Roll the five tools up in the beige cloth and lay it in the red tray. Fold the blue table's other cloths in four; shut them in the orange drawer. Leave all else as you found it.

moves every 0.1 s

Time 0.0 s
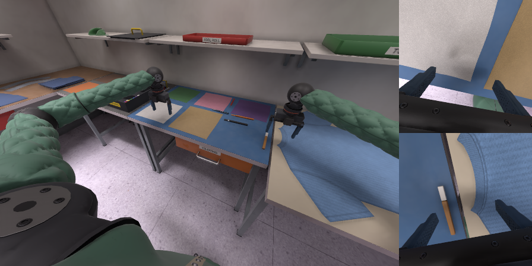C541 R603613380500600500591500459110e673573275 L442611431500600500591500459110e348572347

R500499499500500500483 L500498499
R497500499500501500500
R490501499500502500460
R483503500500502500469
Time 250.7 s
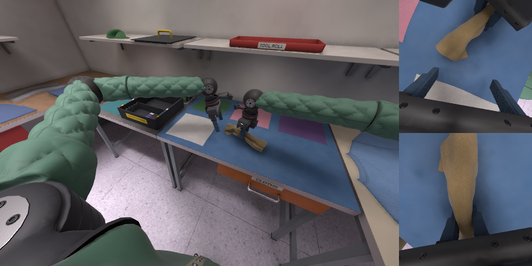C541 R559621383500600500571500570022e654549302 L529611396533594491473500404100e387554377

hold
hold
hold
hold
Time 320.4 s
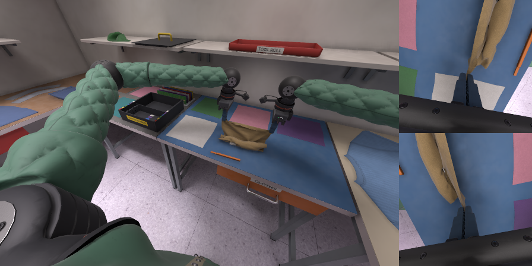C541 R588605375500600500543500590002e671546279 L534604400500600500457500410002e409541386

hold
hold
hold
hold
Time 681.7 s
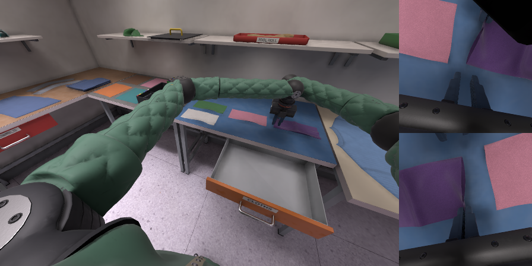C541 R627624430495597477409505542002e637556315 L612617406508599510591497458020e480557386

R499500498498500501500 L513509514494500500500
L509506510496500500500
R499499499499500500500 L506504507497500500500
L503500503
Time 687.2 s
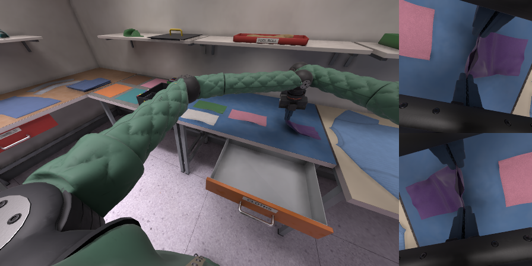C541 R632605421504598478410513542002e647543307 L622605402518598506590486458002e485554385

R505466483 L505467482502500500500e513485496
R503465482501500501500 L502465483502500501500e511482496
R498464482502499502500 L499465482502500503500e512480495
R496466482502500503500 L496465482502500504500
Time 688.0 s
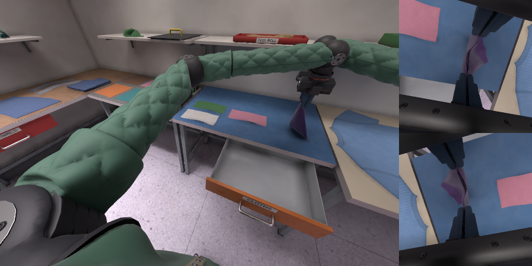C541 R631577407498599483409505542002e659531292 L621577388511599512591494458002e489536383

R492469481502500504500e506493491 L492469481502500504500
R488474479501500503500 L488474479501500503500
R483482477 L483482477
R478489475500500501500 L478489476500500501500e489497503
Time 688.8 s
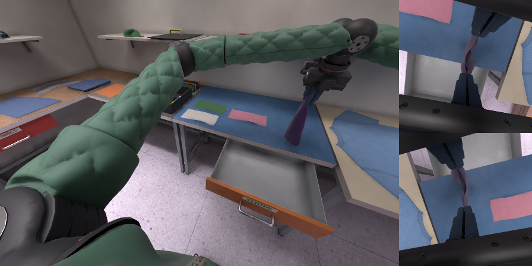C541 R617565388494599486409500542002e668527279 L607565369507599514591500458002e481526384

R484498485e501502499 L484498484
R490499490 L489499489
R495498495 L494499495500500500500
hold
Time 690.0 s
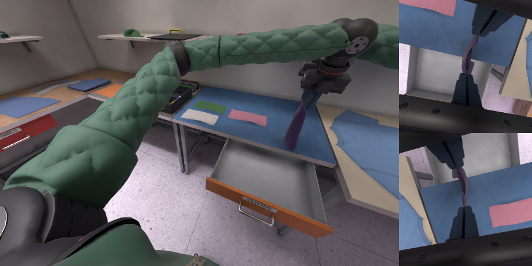C541 R613565383494599486409500542002e669527277 L603565364507599514591500458002e478527385

hold
hold
hold
hold
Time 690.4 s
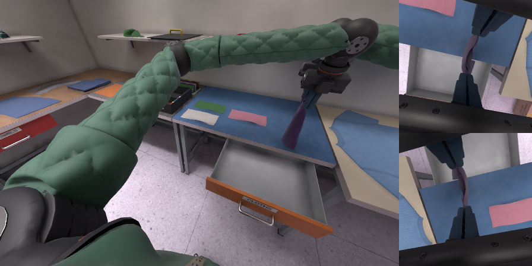C541 R613565383494599486409500542002e669527277 L603565364507599514591500458002e478527385

hold
hold
hold
hold
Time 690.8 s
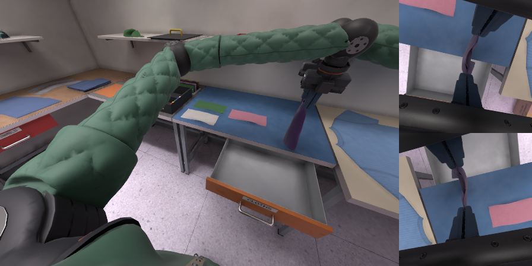C541 R613565383494599486409500542002e669527277 L603565364507599514591500458002e478527385

hold
hold
hold
hold
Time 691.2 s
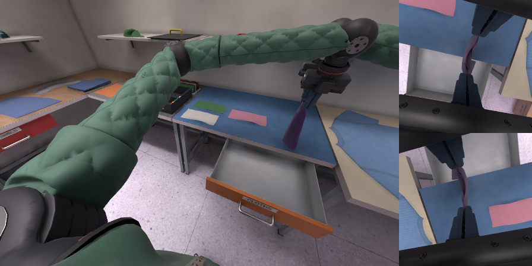C541 R613565383494599486409500542002e669527277 L603565364507599514591500458002e478527385

hold
hold
hold
hold
hold
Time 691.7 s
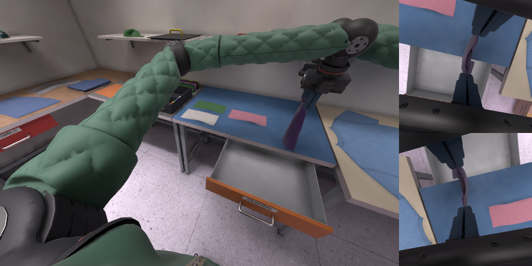C541 R613565383494599486409500542002e669527277 L603565364507599514591500458002e478527385

R492499493 L492499494
R485499487 L485499487
R477499480 L477499480
R472499476e502501497 L473499475
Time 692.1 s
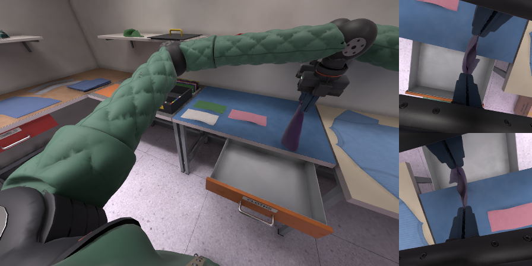C541 R606565377494599486409500542002e670527276 L596565358507599514591499458002e474527386

R470500474 L471500474
R470500473 L471500473e486502503
R471501474 L471501474e485502503
R472501475 L471502475e485503503
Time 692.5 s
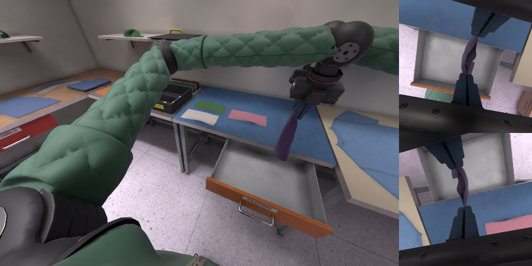C541 R595566367494599486409500542002e672526273 L585566347507599514591500458002e467526387

R472505477 L471506476
R472510479500500501500 L472510479500500501500
R471516481 L472516481
R473519483500500501500e499511506 L474520484500500502500
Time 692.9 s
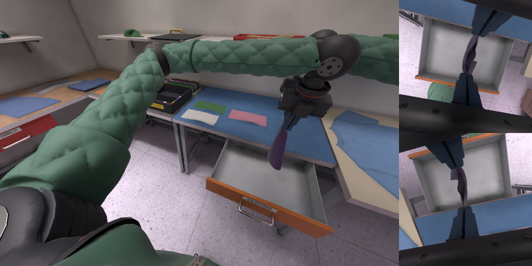C541 R583572358493599486409500542002e672528273 L573572339506599515591500458002e460528389

R473523485501500502500e499512506 L474522485
R475523485e499513506 L475523485501500502500
R479523486501500502500e500516505 L479523485
R483524486501500502500e502517502 L483525485501500502500
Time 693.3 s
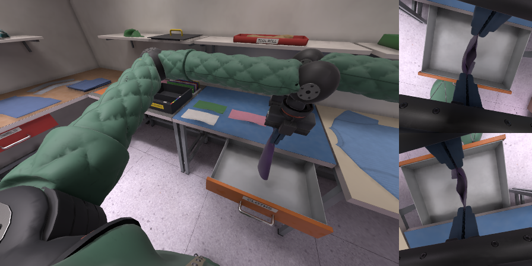C541 R574582352490599488409497542002e672532275 L564582333504599516591503458002e456532390

R492526487501500503500e505520497 L492526487501500503500
R500526488501500503500e508519491 L500526488501500503500
R505528488501500503500 L505527489502500503500
R509526489502500503500 L508526489502500503500
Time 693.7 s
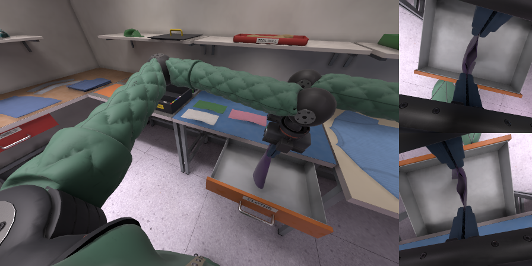C541 R575594347486598489410492542002e676539271 L565594328499598518590508458002e462537390

R511521490502500503500 L511521490501500503500
R514518490502500503500 L514518490501500502500
R516514490 L516514489501500502500
R519511490501500502500e510510478 L519511489501500502500e528504495
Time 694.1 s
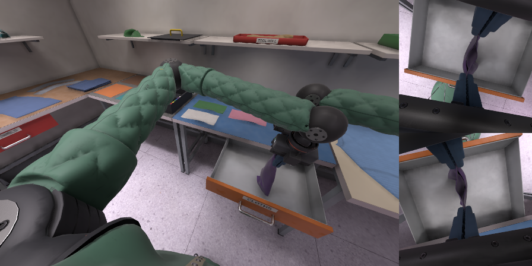C541 R581602343483598491410488542002e680546262 L571602324495598519590512458002e472541389

R520509490501500502500 L520509490501500502500e528503494
R519509490501500502500 L520509490502500501500
R520510490 L520510490501500501500
R519509490501500501500 L520509491501500501500
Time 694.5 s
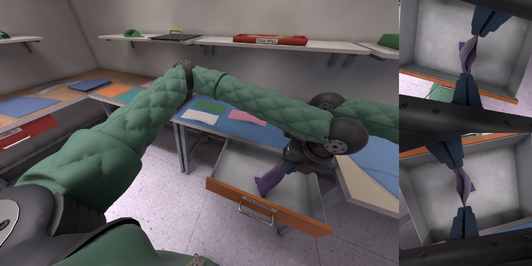C541 R590607340480598493410485542002e684549252 L580606320493598521590515458002e484542386

R519509490501500501500 L519509490501500501500
R520509490501500501500 L519509490501500501500
R520509490e506506479 L520509490
R519508490e505505481 L520509490
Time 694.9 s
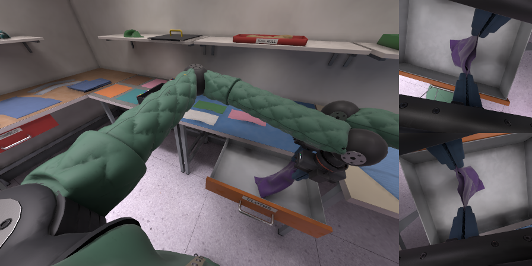C541 R599611336478597494411483542002e687552241 L589611316491597522589517459002e495545383

R520508490500500500500e505505480 L520508489
R520508490 L520508490
R519507491 L519507491
R516507492 L516507491
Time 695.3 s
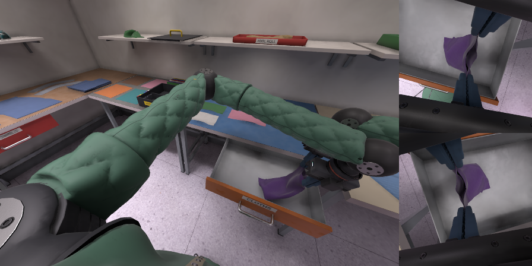C541 R607615332478597494411483542002e689553232 L597615312492597522589517459002e504547379

R512505494 L511505494
R507502496 L507503496
R503500497 L503500498
hold
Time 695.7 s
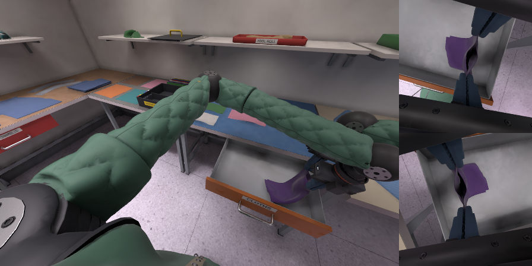C541 R610617330478597494411483542002e690554228 L600617311492597522589517459002e507549377

hold
hold
hold
R503499498 L503499498
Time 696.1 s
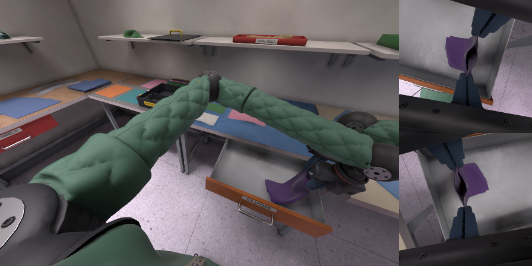C541 R610617330478597494411483542002e690554228 L601617311492597522589517459002e508549377

R508499496 L508500495
R513500494 L512500493
R515500492 L515500492
R517500491 L517500492
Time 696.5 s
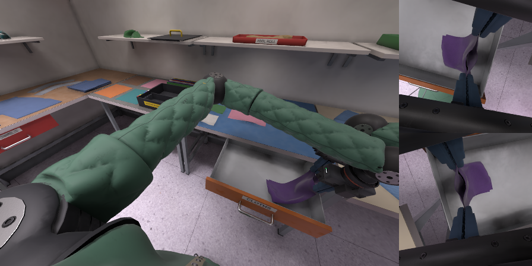C541 R616618328478597494411483542002e691555223 L607617308492597522589517459002e512550375

R516500492e501500486 L517501491e519501488
R515500493e501499488 L515500493e516500490
R513500494 L513500493e514505491
R510500494 L510499495500500500500e511505493
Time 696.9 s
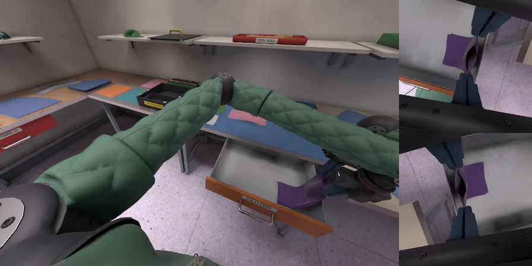C541 R623617325478597494411483542002e691553217 L613617306492597522589517459002e519548371

R507499496 L506499496
L503498498
R499500499
hold
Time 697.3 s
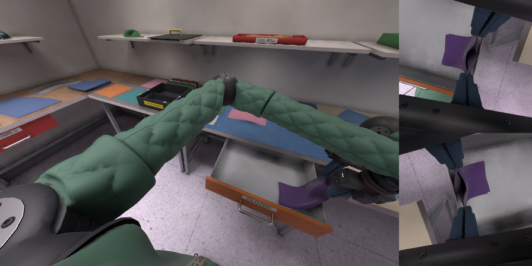C541 R624617324478597494411483542002e691554215 L615617305491597522589517458002e520549370

hold
hold
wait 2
R497502500499500498500 L497502500499500498500
R495506501498500496500 L494506501498500496500
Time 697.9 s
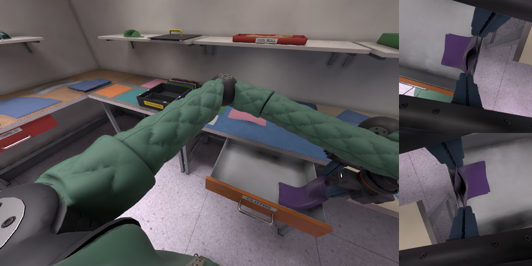C540 R624619325480598493410485542002e691554216 L614618305493598521590515458002e520549370

R492510503497500493500 L492511502497500493500
R490512503496500492500 L490513502496500492500
R488513503495500491500 L489513503495500491500
R488513503495500491500e496499531 L488513503495500491500
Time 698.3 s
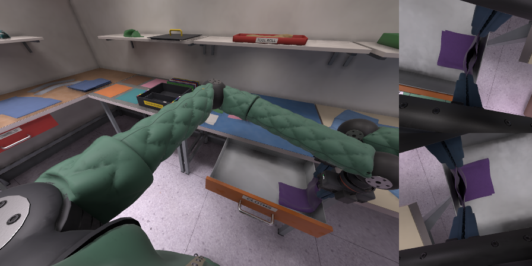C541 R620624326491599486409498542002e690555225 L610624306505599515591502458002e511556375

R487512504496500490500e494499534 L486512504495500490500
R486511505496500490500 L486511504496500491500
R485511505496500491500 L486511504496500491500
R486511505495500492500 L486512504496500491500
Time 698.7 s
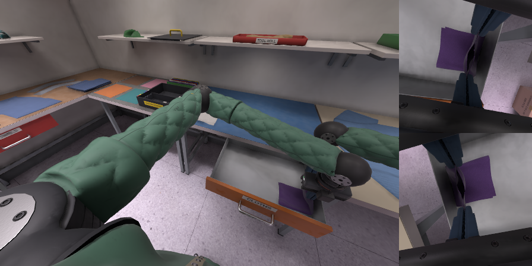C541 R615630328505598480410513542002e688555239 L605630308518598509590487458002e499563381

R486512505496500492500 L486512505495500491500
R487512505496500492500 L486512505496500492500
R487512504496500492500 L487513504496500493500
R488513504497500492500 L487513503496500493500
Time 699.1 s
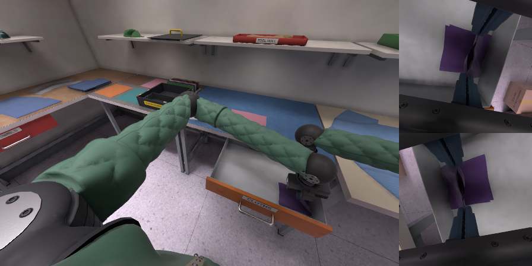C541 R610636330516595474412525541002e684557251 L600636310528596503588475459002e487572384

R488513504497500493500 L488514503497500493500e473518505
R489514503497500494500 L489514503497500493500
R490515503497500494500 L490515503497500494500
R491516503497500494500 L490516503497500494500
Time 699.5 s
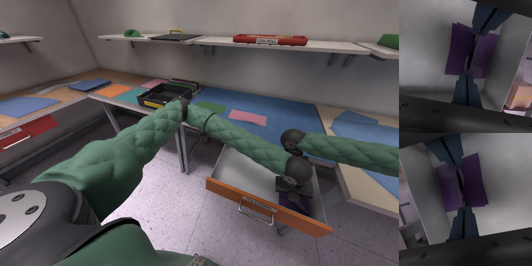C541 R606643331524592470415535540002e680559262 L596643311537593499585465461002e476580386

R491514503498500495500 L492515503498500495500
R492512502499500496500 L493513503498500496500
R495509501499500497500 L495509501499500497500
R496506500 L496505501499500497500
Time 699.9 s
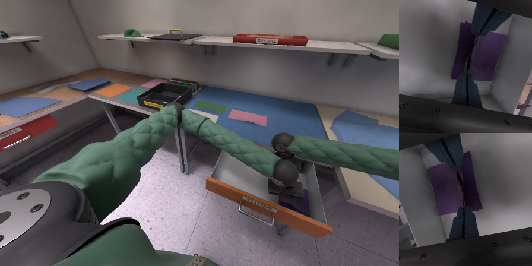C541 R604649332529590468417540539002e677562268 L594648312542591497583460462002e469586386

R497502500 L497502500
hold
hold
L500499499
hold
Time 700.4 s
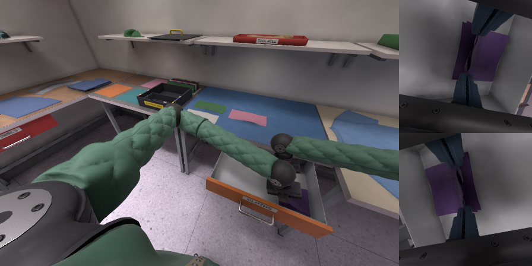C541 R603649332529590468417540539002e677563269 L593649312543590496583459462002e467588386

hold
hold
R498501500499500498500 L497501500500500499500
R497504500498500497500 L496503500499500498500
R495506500498500496500e492504514 L495506500498500497500
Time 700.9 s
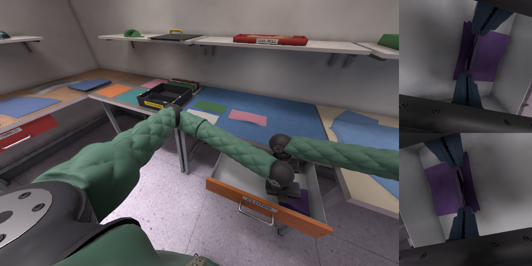C541 R603650332531589467418542538002e676564271 L593650313544590496582458462002e466589386

R495506501498500496500e492504514 L495507500498500496500
R496505501499500497500e493503512 L495506500499500496500
R497504500499500498500 L497504499499500497500
hold
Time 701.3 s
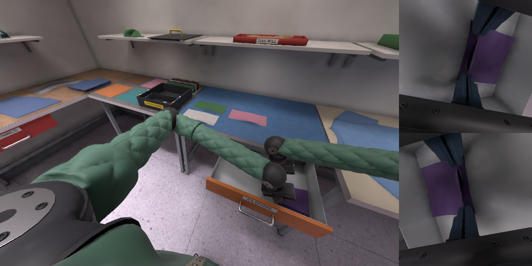C541 R602653333535587465420547537002e674564275 L591653313548587494580453463002e461593385

L499499499
hold
hold
R500498499500500500510 L500498499500500500510
R502497499500500500516 L502497499500500500516
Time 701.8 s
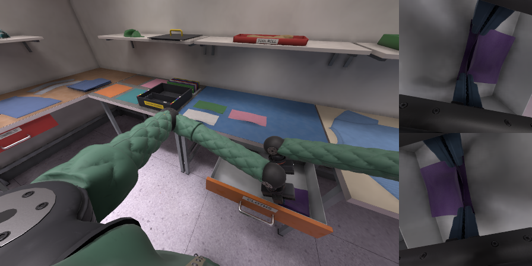C541 R602653333535587465420547537002e674564275 L591653312548587493580453463010e461593385

R503496498 L503496498
R502495498 L502496498e504496501
R499493500 L499493499
R497490502 L496489500
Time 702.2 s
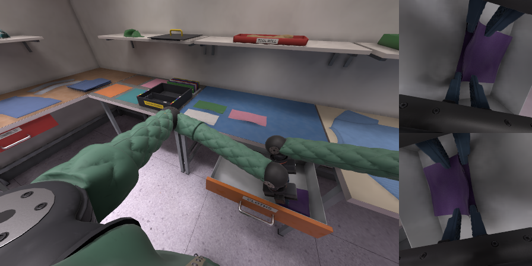C541 R603651332534587465420547537018e674563274 L592651312548587493580453463018e462591386

R495487504 L493486500
R494485505e495487510 L492485500
R495487504e494480512 L493488500
R496490502e495482510 L495491500
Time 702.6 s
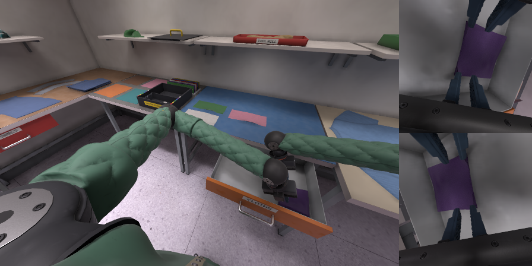C541 R601647334535587465420547537018e673558277 L590646312548587493580453463018e460589386

R498494501
L499496500
hold
R499499499 L499499499
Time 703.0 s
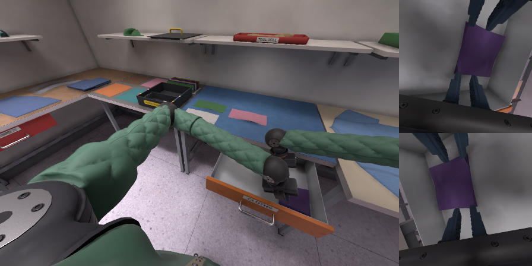C541 R601644334534587465420547537018e672553278 L589644312548587493580453463018e460587387

hold
hold
R497491501502500502500 L497492501501500502500
R495482503503500504500 L496483503502500504500
R493473504504500506500 L494474504504500506500
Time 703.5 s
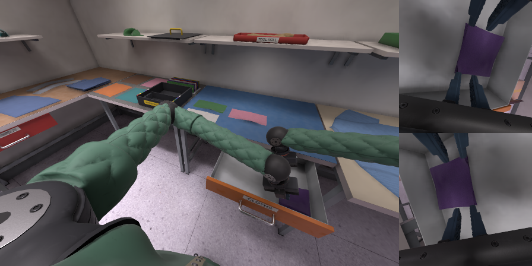C541 R600641335532589467419544538018e673552276 L589641313546589495581456463018e461584387

R491468505505499508500 L492470505505500508500e512467505
R490465506505499509500 L491467506505500509500e512462505
R490465507505500509500 L492467506505500509503
R491468510505500510500 L492468508505500509500
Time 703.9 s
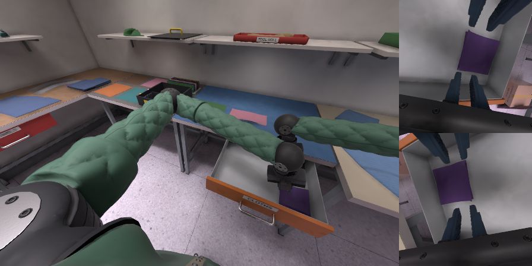C541 R596627338521594474414530540018e676548271 L586628316535594501586468460018e466568390

R493472514505500509500e503494494 L493472511505500509500
R497477520505500507500e500493499 L495475517505500507500
R499482525504500505500 L497479521504500506500
R501487530504500503500 L498485527503499505500
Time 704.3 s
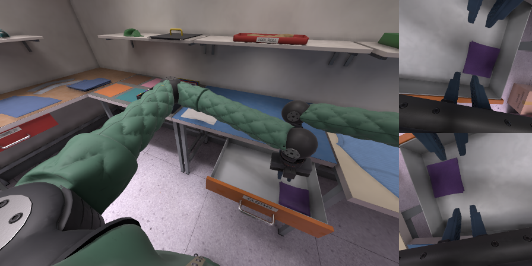C541 R595618346510597480411518542018e677544269 L584618323524597508589481458021e468557390

R503489533504500503500 L501487530503499504500
R504491535504500503500 L501490532503500504500e495487500
R504491535504499503500 L501491532503500504500
R503491536504499503500 L501491533504500504500
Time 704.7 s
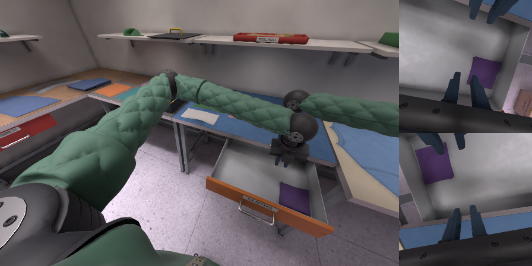C541 R597614361506599485410512542018e674544273 L584614336518598512590488458021e465550390

R504492535504500504500e492502514 L501491533504500504500
R504493535505500504500 L502492533503500504500
R505493535505500503500 L502493533503500503500
R505495536504500502500 L503493534503500502500e497495500
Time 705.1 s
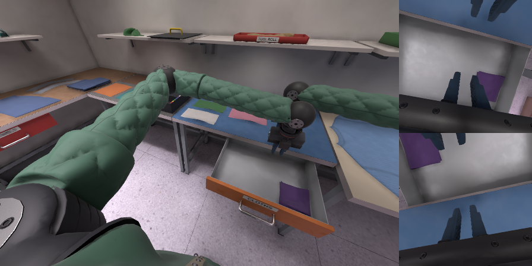C541 R599611376501600491409504542018e672545278 L586611350513598516590495458021e463547390

R506496536503500501500 L503495534e497498500
R506497536 L504497534e497501500
R506498535503500500500 L504498533501500500500
R506500535503500501500e484507523 L504498533502500500500
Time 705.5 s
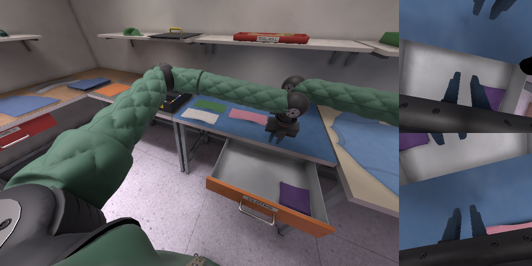C541 R602610391499600494409502542018e667545285 L588610364512598518590497458021e461544390

R507499535503500501500e484504522 L505498532
R507499535 L505499532501500500500
R506500535502500500500 L505500533
R506500535503500501500 L504499533501500500500
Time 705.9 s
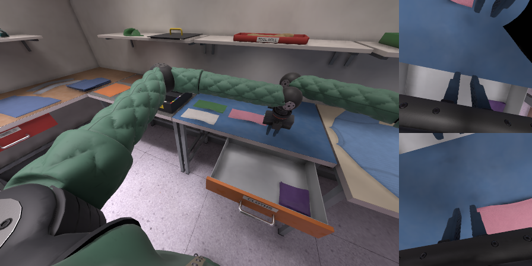C541 R605612406498600497409499542018e661547293 L590611378511598519590498457021e460546390

R507499535503500501500e479507524 L504498533502500500500
R507499535503500500500 L505498533e506504500
R506499534503500500500e476509526 L505499532501500500500
R506502533503500501500e475515527 L505499532502500500500
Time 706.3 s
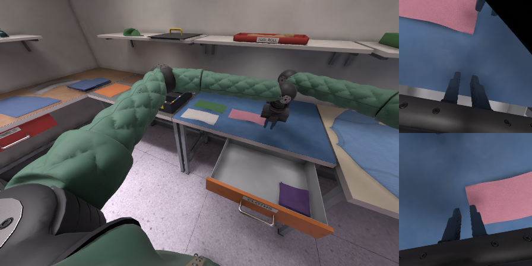C541 R609613421496600500409496542018e653548301 L593611393511597520590499457021e461547390

R507509531e474518525 L505505530
R506509529e473514524 L507503528
R505511523e475513522 L506505524
R503511516e478512518 L504506517
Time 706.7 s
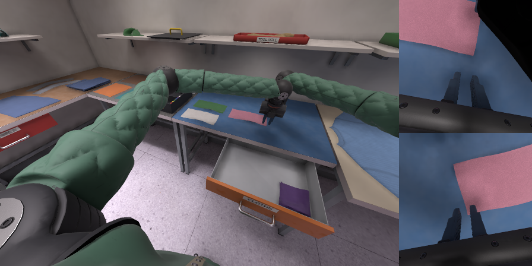C541 R611617433495600501409495542018e645552309 L595613404511597521590499457021e463548390

R502506511 L503503511
L501500505
R500499500 L500499501
hold
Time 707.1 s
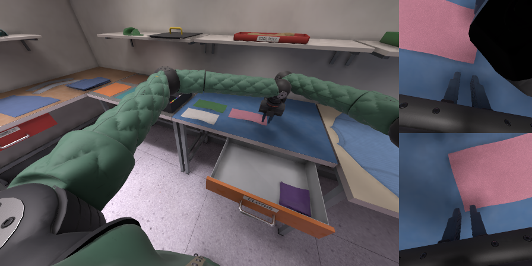C541 R612618436495600502409495542018e643552311 L596614408511597522590499457021e464548390

R499499499
hold
hold
hold
L500498498
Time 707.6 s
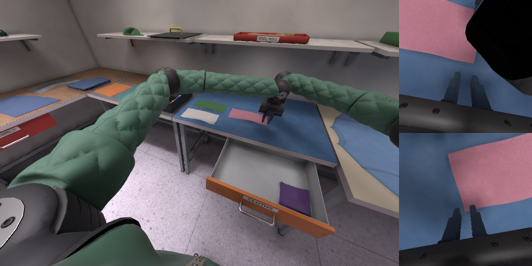C541 R612619436495600502409495542018e643552311 L596614408511597522590499457021e464549390

hold
L500498499
hold
hold
R499501499
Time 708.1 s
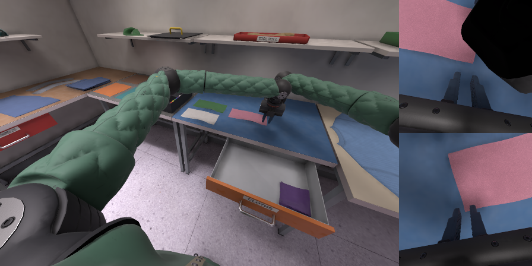C541 R612619436495600502409495542018e643552311 L597614407511597522590499457021e464548390

R499504500
R498508500
R498510500
R498511499
